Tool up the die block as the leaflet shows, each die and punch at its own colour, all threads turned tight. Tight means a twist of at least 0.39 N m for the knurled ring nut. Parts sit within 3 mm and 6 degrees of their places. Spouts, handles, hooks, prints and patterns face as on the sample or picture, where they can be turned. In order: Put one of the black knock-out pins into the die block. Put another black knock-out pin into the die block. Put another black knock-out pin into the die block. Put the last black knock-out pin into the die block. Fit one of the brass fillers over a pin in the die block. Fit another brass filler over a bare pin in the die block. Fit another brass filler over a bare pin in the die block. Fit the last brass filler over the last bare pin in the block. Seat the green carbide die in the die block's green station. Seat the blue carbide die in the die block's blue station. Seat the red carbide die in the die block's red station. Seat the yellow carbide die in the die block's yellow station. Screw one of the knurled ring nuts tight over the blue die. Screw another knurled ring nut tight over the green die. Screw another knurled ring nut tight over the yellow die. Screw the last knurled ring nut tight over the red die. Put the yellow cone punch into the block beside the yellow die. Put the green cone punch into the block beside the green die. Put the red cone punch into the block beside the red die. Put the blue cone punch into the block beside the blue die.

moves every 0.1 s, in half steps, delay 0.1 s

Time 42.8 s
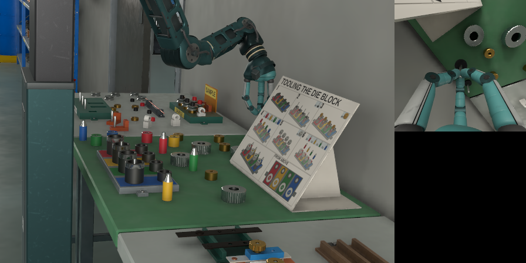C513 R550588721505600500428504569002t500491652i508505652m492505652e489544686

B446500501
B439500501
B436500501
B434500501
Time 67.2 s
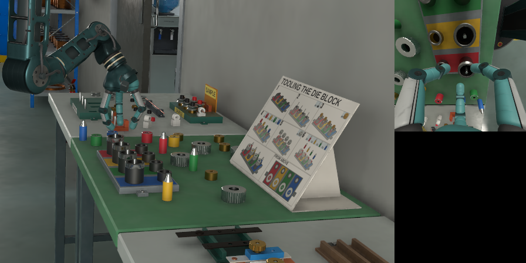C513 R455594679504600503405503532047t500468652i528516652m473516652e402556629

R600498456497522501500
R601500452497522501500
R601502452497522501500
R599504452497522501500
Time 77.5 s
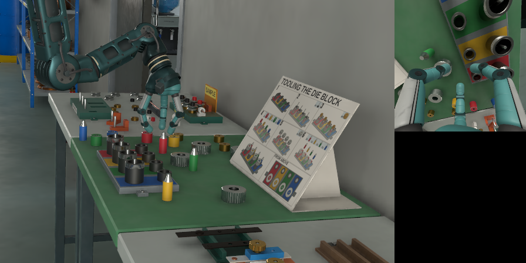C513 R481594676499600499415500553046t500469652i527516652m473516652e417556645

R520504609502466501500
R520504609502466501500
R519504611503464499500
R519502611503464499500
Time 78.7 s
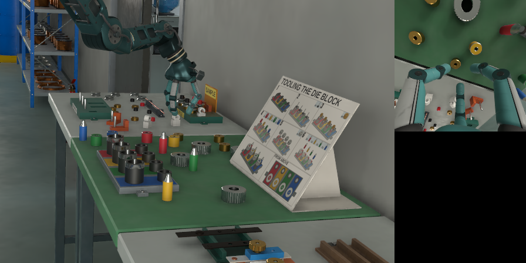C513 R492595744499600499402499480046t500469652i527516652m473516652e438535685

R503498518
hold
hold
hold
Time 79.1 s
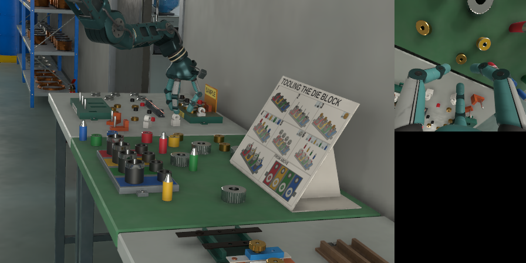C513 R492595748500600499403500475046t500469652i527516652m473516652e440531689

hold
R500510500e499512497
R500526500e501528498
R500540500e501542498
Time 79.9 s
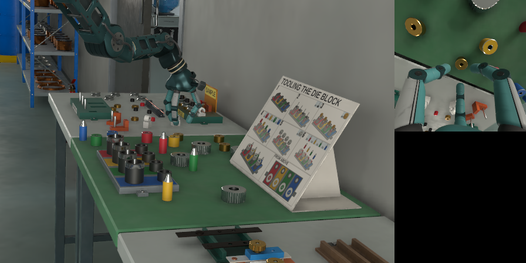C513 R492604748500600500403500475046t500469652i527516652m473516652e439540688

hold
hold
hold
R499514497
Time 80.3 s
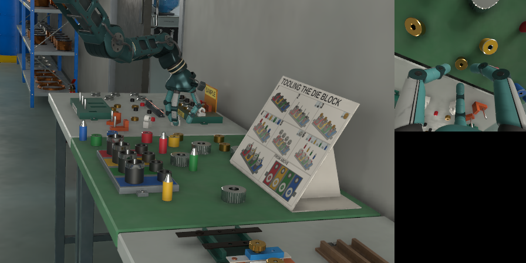C513 R492604748500600500403500475046t500469652i527516652m473516652e439540688

R500528494
R498546493
R500554494
R499544497502500501500
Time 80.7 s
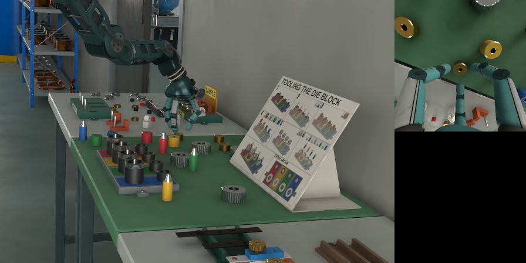C513 R492611747500600499403500475046t500469652i527516652m473516652e440540688

R500524500
R500510500
hold
hold
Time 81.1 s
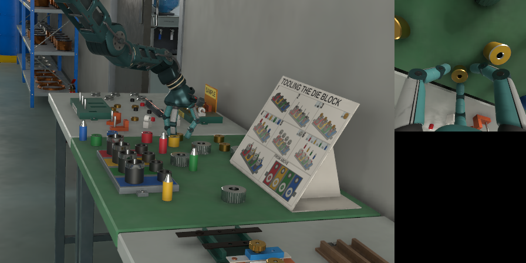C513 R492616747500600500403500475046t500469652i527516652m473516652e440539689

hold
Rt500505500i496498500m504498500
hold
Rt500505500i496498500m504498500
Rt500505500i496498500m504498500
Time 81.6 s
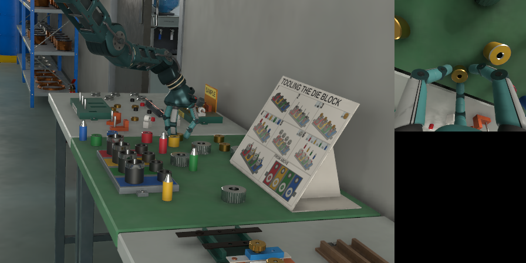C513 R492616747500600500403500475038t500473652i524514652m476514652e440539689

Rt500505500i496498500m504498500
Rt500505500i496498500m504498500
Rt500505500i496498500m504497500
Rt500503499i497498499m503498499
Rt500507496i491495495m509495495
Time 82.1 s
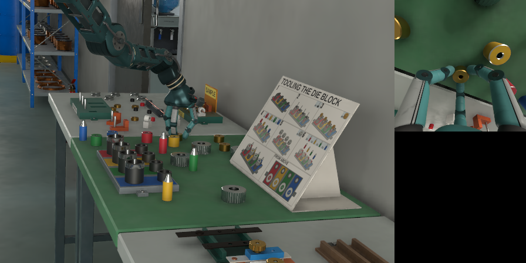C513 R492616747500600500403500475030t500478653i521512653m480512653e440539689

Rt500512494i485491492m515491492
Rt500513494i484491492m516491491
Rm516491492
hold
hold
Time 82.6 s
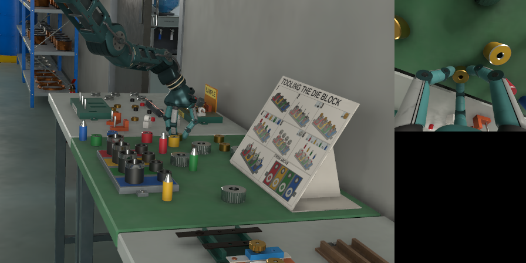C513 R492616747500600500403500475027t500479652i519511652m481511652e440539689

R501478498
R497454495501502498500
R486440477501506498500
R470436455498508499500
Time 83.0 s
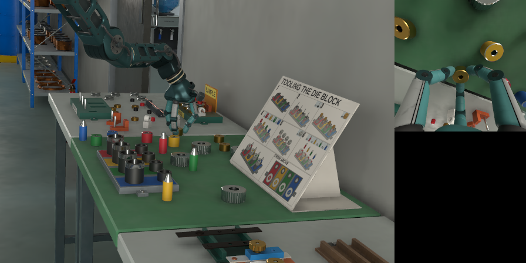C513 R491610746501600501403501476027t500479652i519511652m481511652e439541687

R458440434497510501500
R450448425500510500500
R444462417500510500500
R444470413499510502500
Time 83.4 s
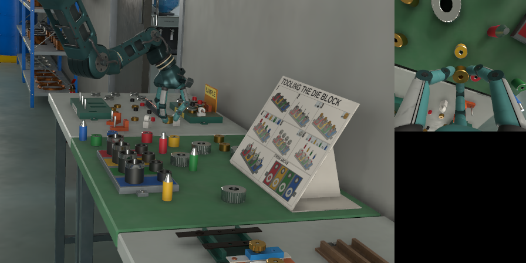C513 R482599732501600501402501483027t500479652i519511652m481511652e431552676

R444476411499510502500
R444480411499510502500
R442484410497510501500
R442484410498510499500
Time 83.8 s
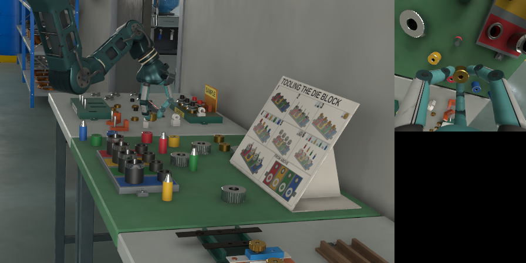C513 R470594714500600501401500490027t500479652i519511652m481511652e422561661

R440486410500510500500
R441490408499510502500
R443496408497508501500
R446502414497508501500
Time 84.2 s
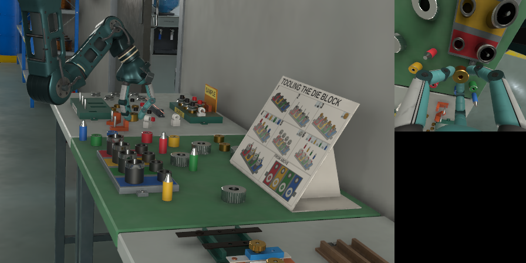C513 R458591695500600501400500497027t500479652i519511652m481511652e412565646

R458508434
R473512458499504502500
R488516479
R494520492
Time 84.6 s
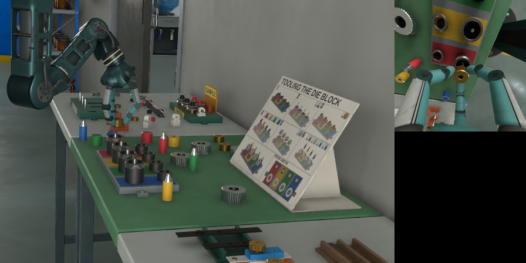C513 R450593683500600501400500500027t500479652i519511652m481511652e404566632

R499514497
hold
hold
hold
R499500502
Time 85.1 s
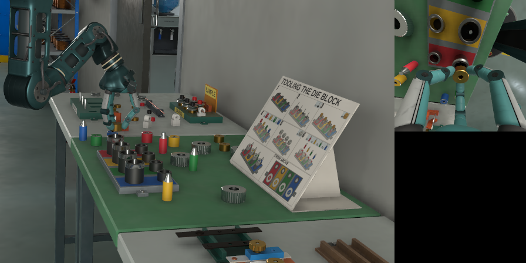C513 R450595682500600501400500500027t500479652i519511652m481511652e402566630

R499506502
R499510502
R500512500
R500510500
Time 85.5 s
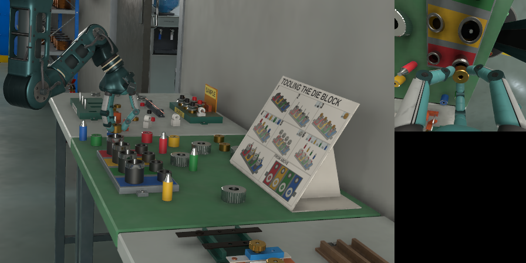C513 R450597682500600501400500500027t500479652i519511652m481511652e402566629

R500510500
R500510500
R500512500
R500512500
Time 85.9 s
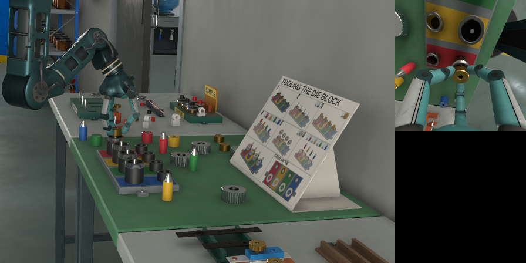C513 R450599682500600501400500500027t500479652i519511652m481511652e402565629

hold
R501502498
hold
R500500500
Rt500512495i486491493m514491493
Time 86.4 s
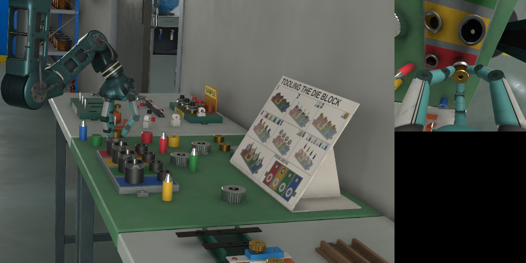C513 R450601682500600501400500500027t500479652i519511652m481511652e401565628

Rt500506498i493496497m507496497
Rt500499500i500500501m500500501
Ri501500500m499500500
Rt500499500i501501500m499501500
Rt500498499i502501499m499501499
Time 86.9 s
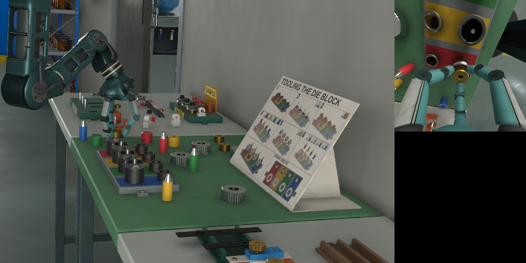C513 R450601682500600501400500500030t500477653i520512652m479512653e401565628

Rt500497499i503502500m498501499
Rt500492500i508504501m494503500
Ri505503501
hold
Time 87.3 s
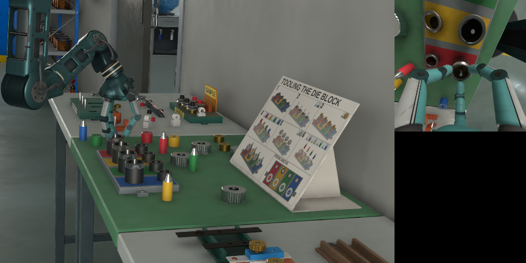C513 R450601682500600501400500500041t500471652i525514652m475514652e401565628

hold
R500498500
hold
R502488501
R504476501
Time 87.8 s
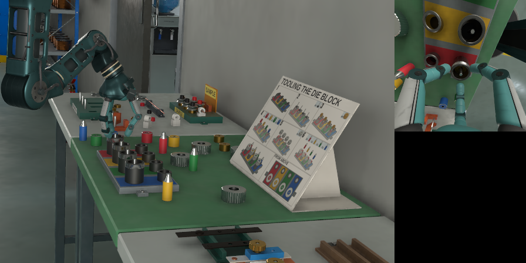C513 R450600682500600501400500500045t500469652i526515653m473516652e401565628

R512470508
R526474517500498500500
R550480528499494497500
R575486543499490497500
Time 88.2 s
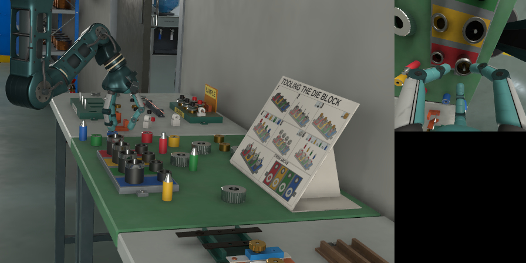C513 R452595684500600501400500500045t500469652i526515653m473516652e404566632

R591492552499488497500
R596498554499488497500
R596502554501488498500
R596504554501486498500
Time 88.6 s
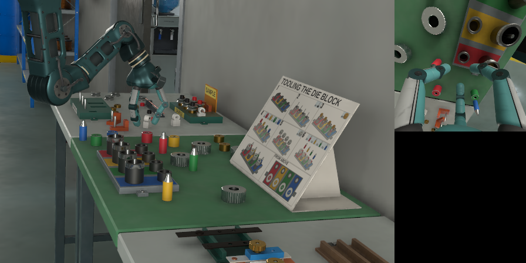C513 R470594694501600500400501492045t500469652i526515653m473516652e414565646

R596506554501486498500
R594508553501488496500
R594508553503488497500
R597508552503486497500
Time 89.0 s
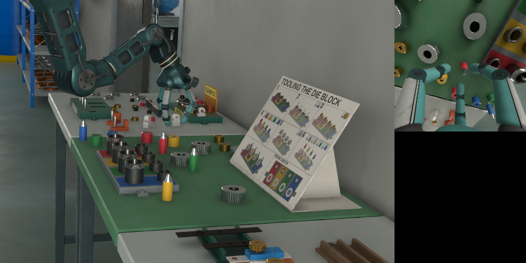C513 R490595705502600500402502483045t500469652i526515653m473516652e428560658

R597508552501486496500
R594510553501486496500
R593518550504484495500
R589528549504484495500
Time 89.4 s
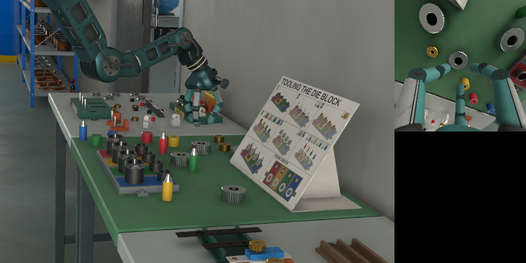C513 R510596715503600500404503473045t500469652i526515653m473516652e443551668

R572534538504486495500
R545534525504490495500
R520528510
R505514504501498496500
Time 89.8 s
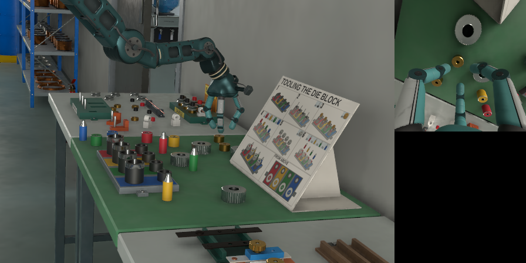C513 R526603723505600502407506464045t500469652i526515653m473516652e454540675

hold
R497502501
hold
R500510500
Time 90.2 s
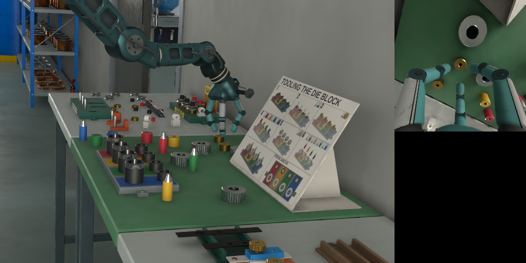C513 R526604724507600503407507463045t500469652i526515653m473516652e455540675

R505520497
R507536498
R507550498
R503550497
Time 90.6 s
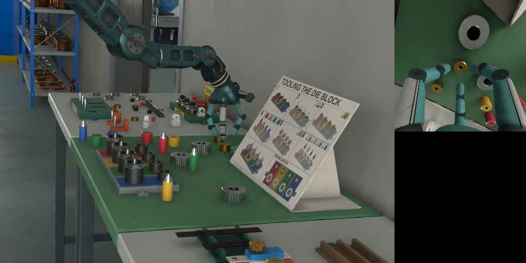C513 R527608724507600503407507463045t500469652i526515653m473516652e456538676

R503532499
R500514500
hold
hold
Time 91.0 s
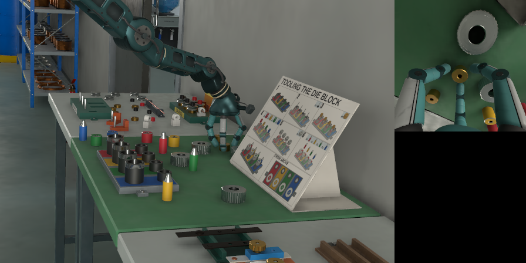C513 R528616723507600503407507463045t500469652i526515653m473516652e459533678

R500500500
hold
Ri499500500
Rt500505500i496497500m504498500
hold
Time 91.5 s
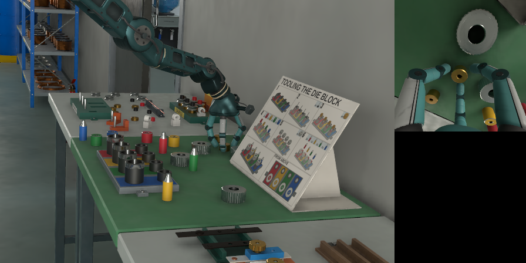C513 R528616723507600503407507463045t500469652i526515653m473516652e459533678

Rt500505500i495497500m504498500
Rt500505500i495497500m504498500
Rt500505500i495497500m504498500
Rt500505500i495497500m504498500
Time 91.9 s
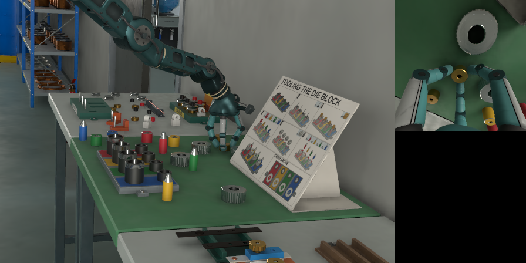C513 R528616723507600503407507463034t500475652i521512653m477513652e459533678

Rt500499500i500500499m504497500
Rt500503499i495497498m504498499
Rt500509496i489494494m509495495
Rt500513494i484491492m513492492
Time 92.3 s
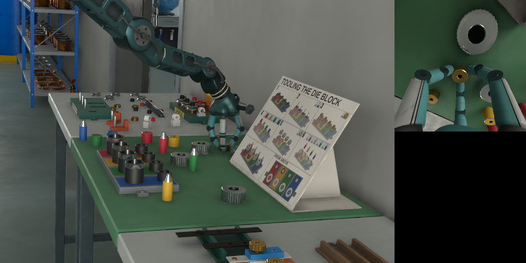C513 R528616723507600503407507463030t500476653i520511653m480512653e459533678

Rt500510496i487492494m511494495
hold
Ri488493495
hold
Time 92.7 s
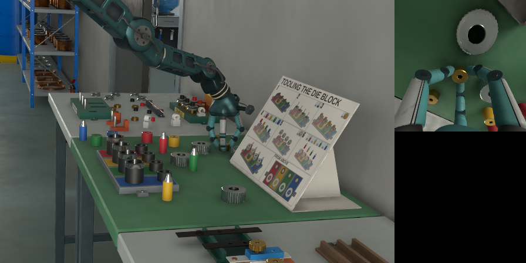C513 R528616723507600503407507463028t500478652i519511652m481511652e459533678

hold
R500486500
R499464497500502500500
R490446486499512502500
R478438470499524502500
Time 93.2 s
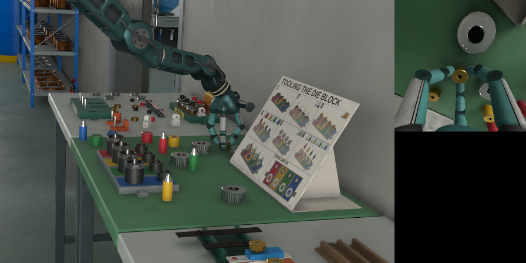C513 R528613723507600503407507463028t500478652i519511653m481511652e457536676

R461442450499534502500t500511496i487491493m512493494
R450446434500538500500t500512495i485490492m514492493
R441456422500540500500t500513494i483489491m515491492
R435464414499540502500i483490491
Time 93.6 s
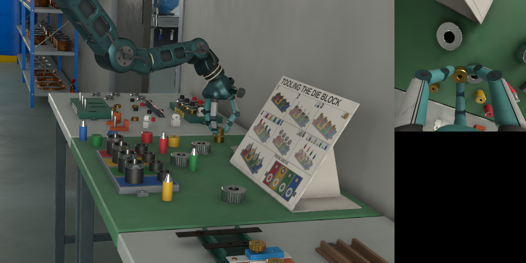C513 R521601714507600501402507484027t500478652i519511652m481511652e447548669

R432474411497540501500i484490491
R430482411497540501500i484490491
R430486411499538502500
R428488408499538502500
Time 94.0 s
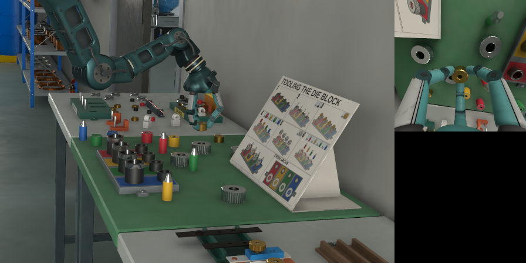C513 R506595696507600500401507512027t500478652i518511652m481511652e435558659

R428490410497538501500
R428490410497538501500
R428490410500538500500
R428492410500538500500
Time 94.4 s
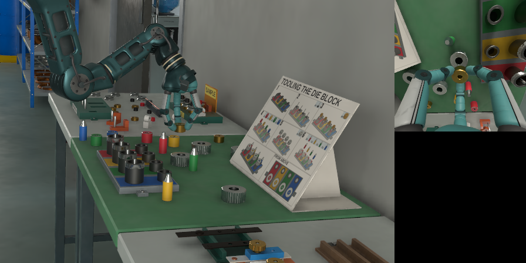C513 R491592677506600498408506538027t500478652i518511652m481511652e423563649

R425494411497540501500
R425494411497540501500
R427498412497538501500i484489491
R427502412497538501500
